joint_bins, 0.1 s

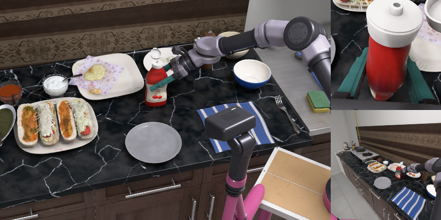R joints -45 66 36 73 -129 -37 -96, 396 702 100, -52 65 -55, 78 62 0, 49. Camera -982 -34 1425, 66 32 -68, 47 -88 4

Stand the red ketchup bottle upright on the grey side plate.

130 124 132 133 124 131 131 144
